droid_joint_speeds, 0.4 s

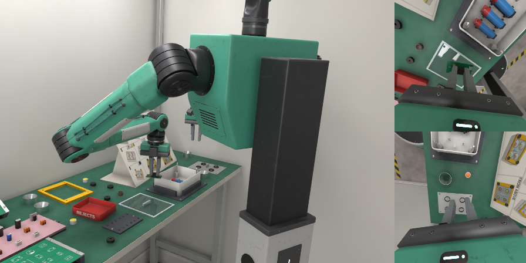R joints 82 34 -103 84 -95 72 -84, 645 -192 181, 0 0 -100, 69 72 0, 22. L joints 43 34 -71 113 51 -95 34, 450 114 120, 0 0 -100, -60 -80 0, 15. Torso joints 798. Base. Camera -769 688 635, 82 -51 -24, -52 -85 6

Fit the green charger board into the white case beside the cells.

[-0.31, 0.03, 0.00, -0.54, -0.01, -0.29, -0.04, 0.80, 0.29, -0.65, -0.17, -0.66, 0.05, 0.01, -0.56, 1.00, 0.000, 0.000, 0.000, 0.000]
